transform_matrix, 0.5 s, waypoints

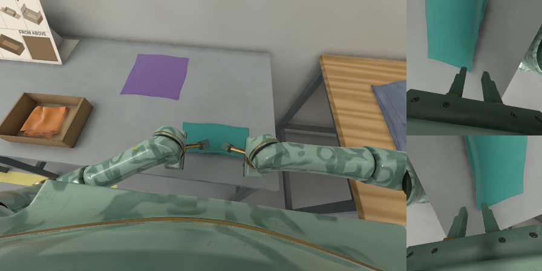R 328 -115 831, 28 1 -96, 96 2 28, 28. L 326 109 833, 30 0 -95, -95 -2 -30, 30. Base. Head 7 63. Camera 114 8 1399, 45 5 -89, 12 -99 0
right matrix: -0.023 0.960 0.278 0.328 1.000 0.022 0.005 -0.115 -0.001 0.278 -0.961 0.831; gripper: 0.028
left matrix: 0.017 -0.954 0.301 0.326 -1.000 -0.019 -0.005 0.109 0.010 -0.301 -0.954 0.833; gripper: 0.030
base: 0.000 0.000 0.000
head: 0.120 1.099

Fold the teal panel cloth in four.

right matrix: -0.024 0.975 0.223 0.331 1.000 0.025 -0.001 -0.114 -0.007 0.223 -0.975 0.844; gripper: 0.031
left matrix: 0.017 -0.967 0.255 0.331 -1.000 -0.019 -0.003 0.109 0.007 -0.255 -0.967 0.845
